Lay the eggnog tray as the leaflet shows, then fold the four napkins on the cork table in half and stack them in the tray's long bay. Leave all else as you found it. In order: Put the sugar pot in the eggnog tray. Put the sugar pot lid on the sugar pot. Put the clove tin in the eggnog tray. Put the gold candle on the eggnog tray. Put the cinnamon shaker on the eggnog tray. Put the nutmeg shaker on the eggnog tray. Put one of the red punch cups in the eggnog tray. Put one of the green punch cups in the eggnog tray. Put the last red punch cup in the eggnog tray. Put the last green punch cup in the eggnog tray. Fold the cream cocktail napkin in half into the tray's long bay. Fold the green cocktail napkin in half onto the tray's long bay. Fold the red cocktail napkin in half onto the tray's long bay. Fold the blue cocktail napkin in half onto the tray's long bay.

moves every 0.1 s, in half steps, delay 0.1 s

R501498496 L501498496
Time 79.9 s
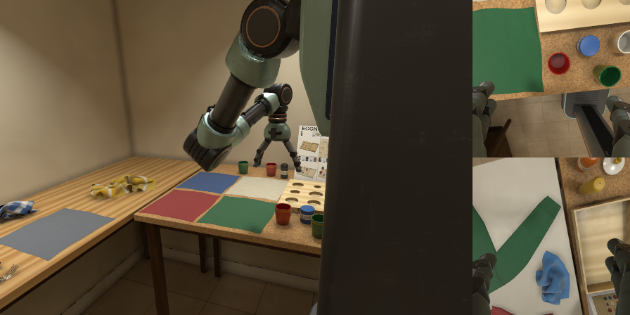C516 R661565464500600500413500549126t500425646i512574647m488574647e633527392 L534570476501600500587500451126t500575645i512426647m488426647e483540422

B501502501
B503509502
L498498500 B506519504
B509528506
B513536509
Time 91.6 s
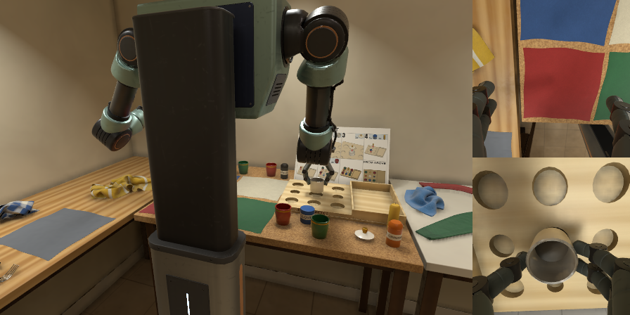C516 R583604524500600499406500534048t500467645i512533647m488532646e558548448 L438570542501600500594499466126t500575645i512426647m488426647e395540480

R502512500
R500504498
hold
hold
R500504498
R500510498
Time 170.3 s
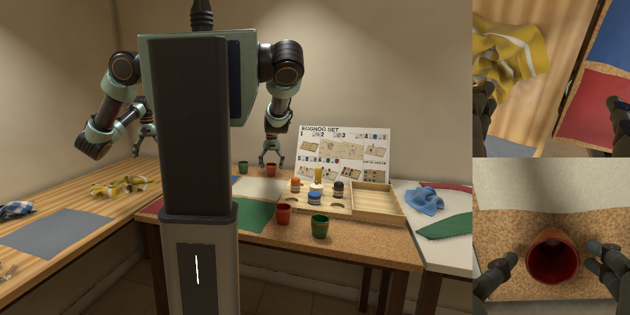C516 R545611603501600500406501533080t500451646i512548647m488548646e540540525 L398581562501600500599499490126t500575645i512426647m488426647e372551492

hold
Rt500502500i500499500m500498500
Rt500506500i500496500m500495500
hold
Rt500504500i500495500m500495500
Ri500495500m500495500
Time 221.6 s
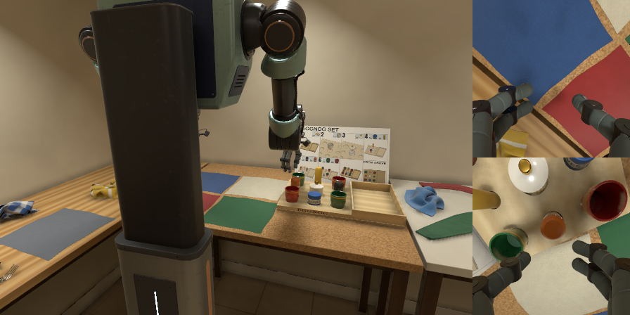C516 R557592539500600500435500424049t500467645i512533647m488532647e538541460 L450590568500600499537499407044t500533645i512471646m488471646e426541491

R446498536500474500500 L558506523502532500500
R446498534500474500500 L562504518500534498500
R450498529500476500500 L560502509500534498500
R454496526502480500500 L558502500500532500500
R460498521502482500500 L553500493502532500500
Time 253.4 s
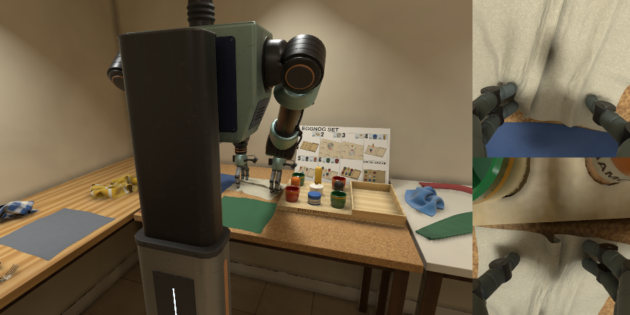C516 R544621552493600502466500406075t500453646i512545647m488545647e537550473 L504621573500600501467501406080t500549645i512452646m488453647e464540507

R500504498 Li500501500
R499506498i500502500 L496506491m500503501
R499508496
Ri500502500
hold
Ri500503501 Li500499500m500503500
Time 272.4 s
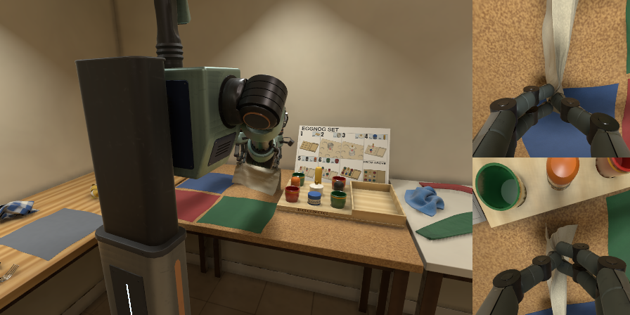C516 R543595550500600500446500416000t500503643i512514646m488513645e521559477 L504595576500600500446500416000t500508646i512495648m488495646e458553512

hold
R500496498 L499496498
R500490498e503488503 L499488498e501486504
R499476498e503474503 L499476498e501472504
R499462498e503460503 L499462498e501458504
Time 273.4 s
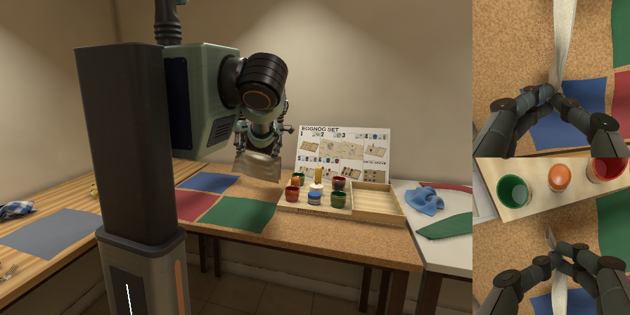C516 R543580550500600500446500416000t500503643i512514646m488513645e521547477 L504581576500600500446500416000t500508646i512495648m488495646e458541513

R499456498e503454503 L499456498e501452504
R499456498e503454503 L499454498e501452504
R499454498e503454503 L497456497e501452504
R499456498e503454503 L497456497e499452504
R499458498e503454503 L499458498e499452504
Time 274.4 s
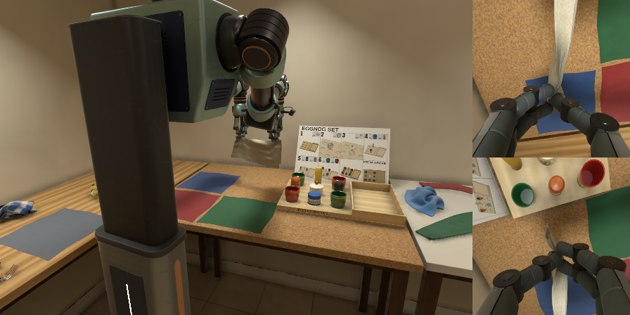C516 R543563550500600500446500416000t500503643i512514646m488513645e521526477 L504563576500600500446500416000t500508646i512495648m488495646e458520512

hold
hold
hold
R495496497 L497496497
R492496498498502501500 L494494500500502500500
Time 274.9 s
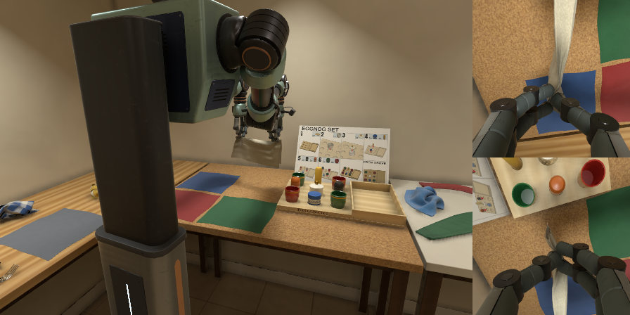C516 R543562550500600500446500416000t500503643i512514646m488513645e521526477 L504563576500600500446500416000t500508646i512495648m488495646e458521512

R486494499497504505500 L488494505500504500500
R481494501496506507500 L485494509500506500500
R475492502494508509500 L483492512500508500500
R471490501491510510500 L478490513500510500500
R465490501491512512500 L474490514500512500500
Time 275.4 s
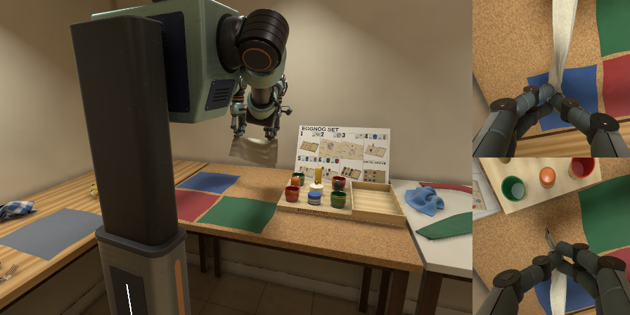C516 R539561551494600496442493419000t500503643i512514646m488513645e521524479 L501561579500600500441500419000t500508646i512495648m488495646e456520514

R461490500491512512500 L473490516500514500500
R459488500490512514500 L471488517502514500500
R456488503490514516500 L469486517502514500500
R454488503490516516500 L469486517500514500500
R452488502488516516500 L468486519500516500500
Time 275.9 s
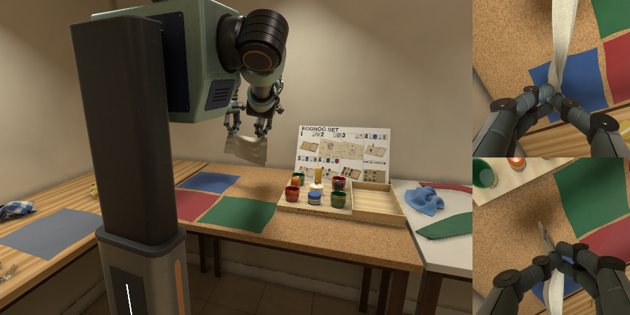C516 R527559552480597488434477428000t500503643i512514646m488513645e522518482 L493559584500600501431500427000t500508646i512495648m488495646e452520517

R451488500487514517500 L468488519500516500500
R451486498489514518500 L467488516500514500500
R451486498490516516500 L467488515500516500500
R453488497488516516500t500502499 L468488513500516500500
R455488497490514514500 L470486511500514500500
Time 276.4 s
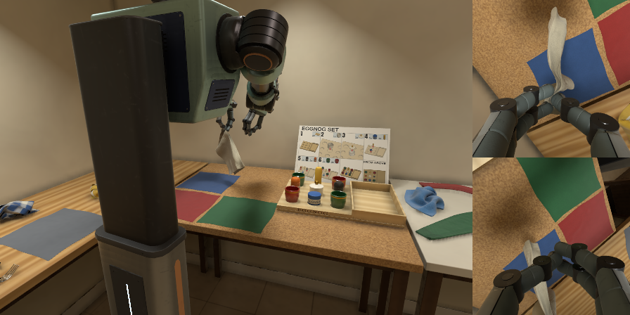C516 R514556553464591481429460442000t500504643i512512646m488513645e521512485 L485556589500600500421500438000t500508646i512495648m488495646e447520522

R457490498490512514500t500498499 L473488510500512500500
R459492498491510512500 L476490506500512500500
R466492498493510511500 L478490507502510500500
R470492495493510511500t500497501i500499500m500501501 L480492505502508500500
R477494494496508509500t500496502i500502500m500502501 L485494502500508500500
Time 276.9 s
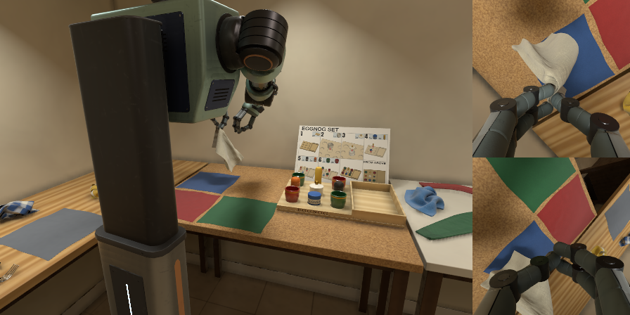C516 R503554554451584478429447453000t500502642i512511645m488512645e521508487 L478554593500600501415501447000t500508646i512495648m488495646e443520524

R487494495t500493503i500500501m500501501 L490494500
R493496494500502502500i500498501m500498501 L494494499500504500500
hold
Rt500499501i500496501m500497501
Ri500496500m500496500
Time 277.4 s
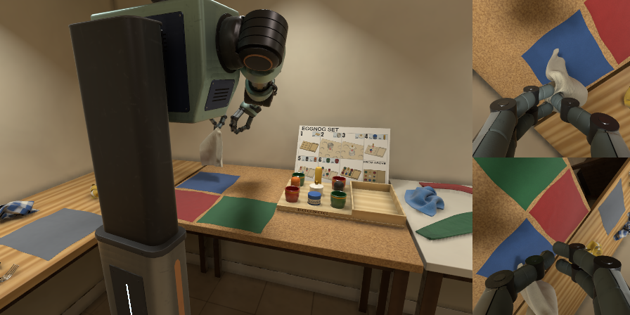C516 R500553553448582478430444457000t500495645i512509646m488512646e520508487 L476553593500600501413500451000t500508646i512495648m488495646e442520525

Ri500495500m500495500
Rm500495500
Rm500495500
Rt500502499i500498499m500499499
Rt500505498i500496499m500498499
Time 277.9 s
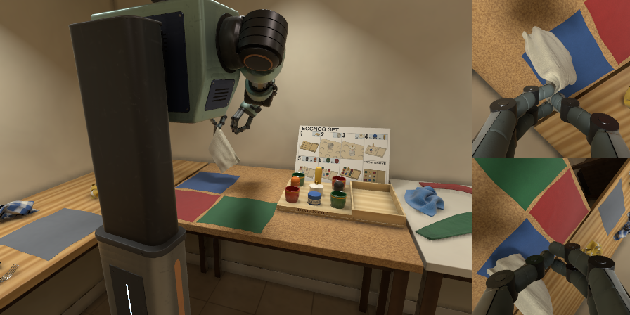C516 R500553554448582478430444457000t500495646i512505647m488506647e520508487 L476553593500600501413500451000t500508646i512495648m488495646e442520525

Rt500506497i500495498m500497498
Rt500507496i500494497m500496498
Rt500502499i500498499m500499500
Ri500498499
hold
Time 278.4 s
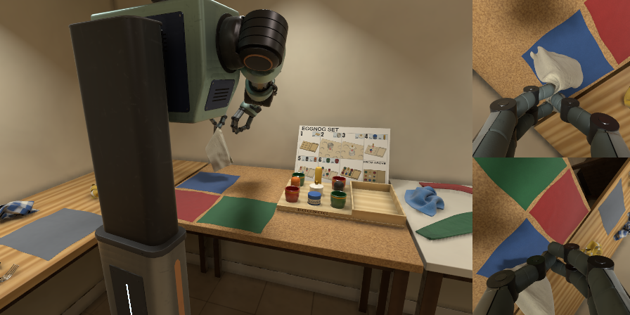C516 R500553553448582478430444457000t500496645i512504646m488506646e520508487 L476553593500600501413500451000t500508646i512495648m488495646e442520525

hold
Rm500499499
hold
hold
hold
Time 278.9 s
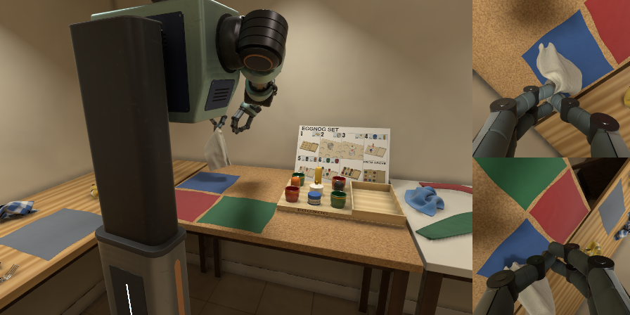C516 R500553553448582478430444457000t500496645i512505646m488506646e520508487 L476553593500600501413500451000t500508646i512495648m488495646e442520525

hold
hold
hold
hold
hold
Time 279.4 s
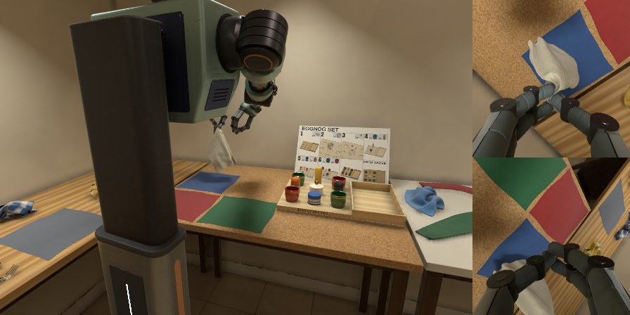C516 R500553553448582478430444457000t500496645i512505646m488506646e520508487 L476553593500600501413500451000t500508646i512495648m488495646e442520525

hold
hold
hold
hold
hold
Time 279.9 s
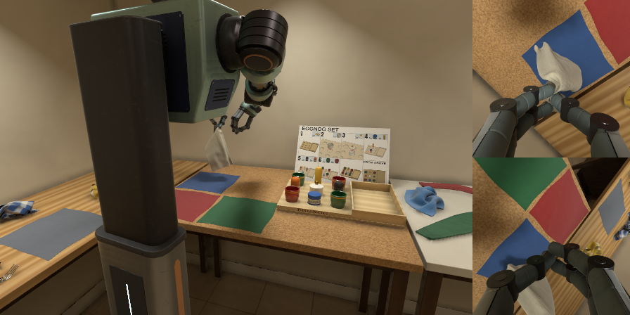C516 R500553553448582478430444457000t500496645i512505646m488506646e520508487 L476553593500600501413500451000t500508646i512495648m488495646e442520525

hold
hold
hold
hold
hold
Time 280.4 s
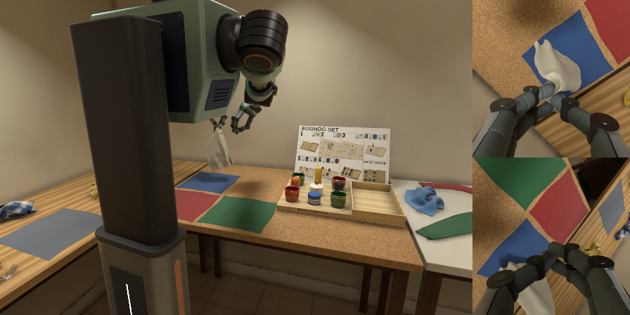C516 R500553553448582478430444457000t500496645i512505646m488506646e520508487 L476553593500600501413500451000t500508646i512495648m488495646e442520525

hold
hold
hold
hold
hold
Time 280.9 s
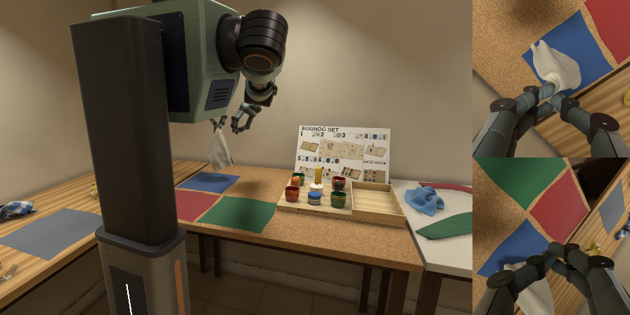C516 R500553553448582478430444457000t500496645i512505646m488506646e520508487 L476553593500600501413500451000t500508646i512495648m488495646e442520525

hold
hold
hold
hold
hold
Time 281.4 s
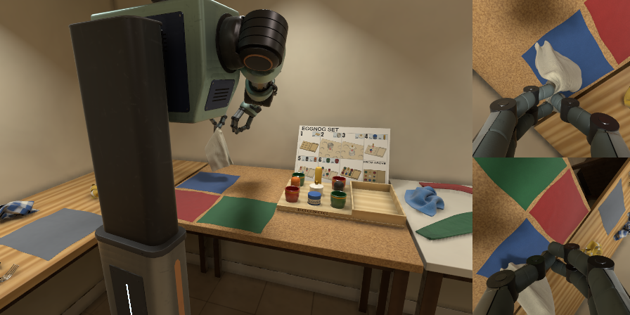C516 R500553553448582478430444457000t500496645i512505646m488506646e520508487 L476553593500600501413500451000t500508646i512495648m488495646e442520525

hold
hold
hold
hold
hold
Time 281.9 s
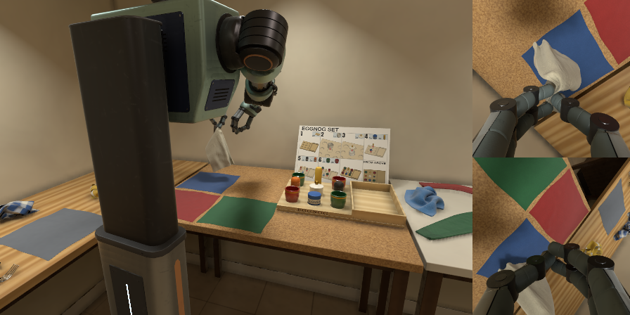C516 R500553553448582478430444457000t500496645i512505646m488506646e520508487 L476553593500600501413500451000t500508646i512495648m488495646e442520525

hold
hold
hold
hold
hold
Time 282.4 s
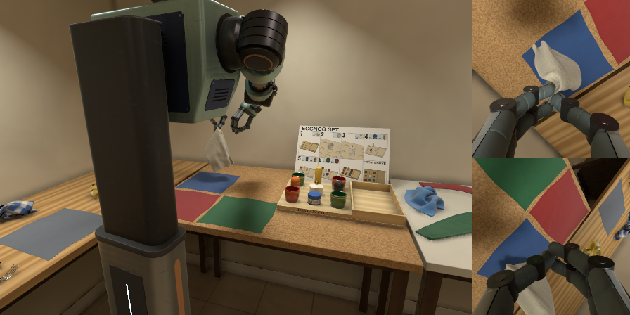C516 R500553553448582478430444457000t500496645i512505646m488506646e520508487 L476553593500600501413500451000t500508646i512495648m488495646e442520525

hold
hold
hold
hold
hold
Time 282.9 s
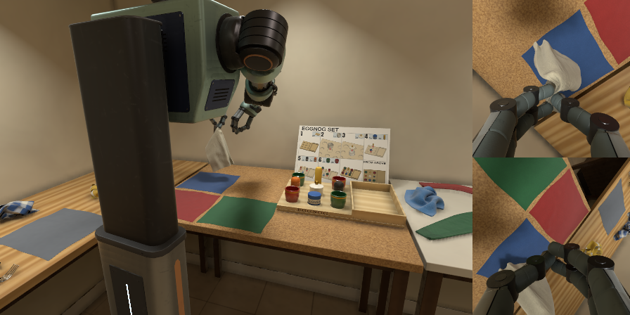C516 R500553553448582478430444457000t500496645i512505646m488506646e520508487 L476553593500600501413500451000t500508646i512495648m488495646e442520525

hold
hold
R505498495504500499500 L503498495500498500500
R513500497507500498500 L508496492499498498500
R519502499509498496500 L516496487499496496500
R523502500514498495500 L518496486499494496500
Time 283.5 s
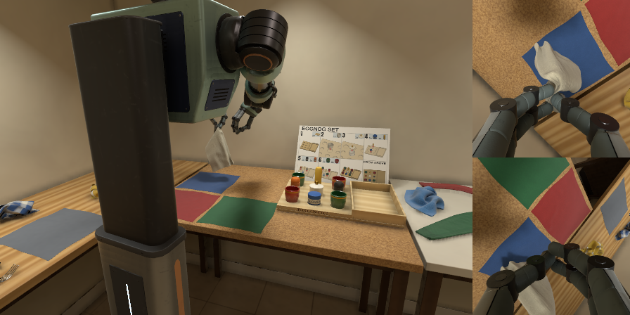C516 R501554554448583480429445455000t500496645i512505646m488506646e520510486 L477553593501600500413501450000t500508646i512495648m488495646e442520525

R529502501516498492500 L523498483497492495500
R532502502519498490500 L525496482495492495500
R538504503521498491500 L530496481496492493500
R540508504523498491500 L532496479496490493500
R542506506523496489500 L533498477496490493500
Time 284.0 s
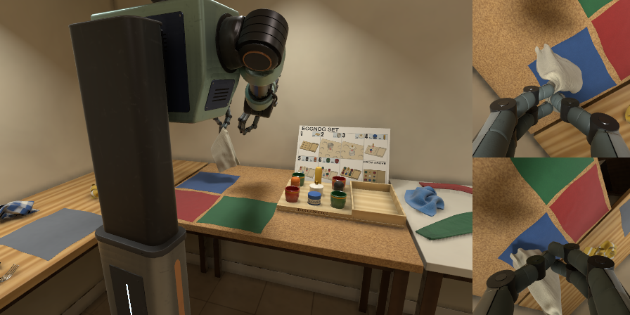C516 R510555556455589493427458446000t500496645i512505646m488506646e520517483 L484553589506600497417504444000t500508646i512495648m488495646e444520523

R542506506523496489500 L534496478496490493500
R542506506523498489500 L535496476496490491500
R540508506523498489500 L534496478496490491500
R542506506523496489500 L534498478496490493500
R542506504525496490500 L534496478496488493500
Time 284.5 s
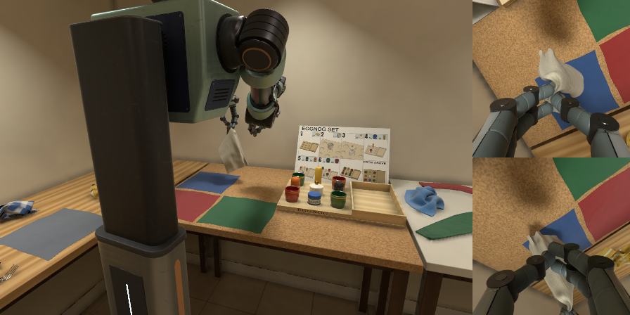C516 R521558559464592512425478437000t500496645i512505646m488506646e521525478 L493553583514599494424507436000t500508646i512495648m488495646e447520521

R543506501523498491500 L534496478496488491500
R542504496521498491500 L533498477496490491500
R543502494517496490500 L533498477496490493500
R543502492513494489500 L534498478494490492500
R542500488507494487500 L536498478494490492500
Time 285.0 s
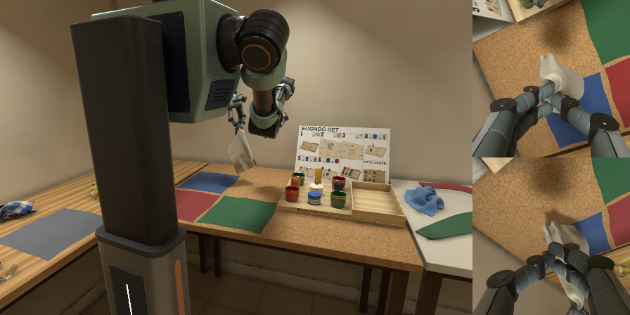C516 R533559560471591529426498432000t500496645i512505646m488506646e524532472 L503552578521597492431509428000t500508646i512495648m488495646e451521518

R541498485503494488500 L534496480494490492500
R539496483501494488500 L534498480494490490500
R540496481501492488500 L534498480494490490500
R538496479501492488500 L532498479494490492500
R538496479501494488500 L532498479492490492500
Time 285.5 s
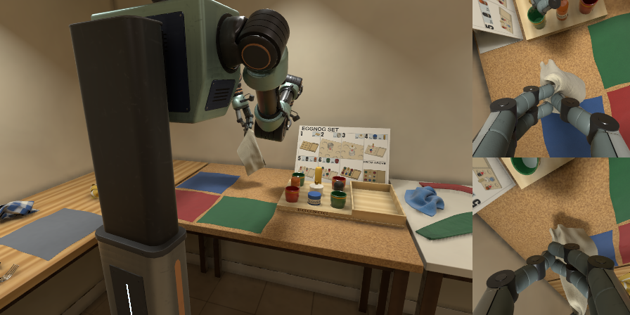C516 R545559556480593531431509428000t500496645i512505646m488506646e528534469 L513552573530595489439510421000t500508646i512495648m488495646e454521516

R538496481501494488500 L532498481494490492500
R537496483501494488500 L529498483494490492500
R535498482501494488500 L529498483494492492500
R531498483500494490500 L525498484495492495500
R527496484500494492500 L522498487497492495500
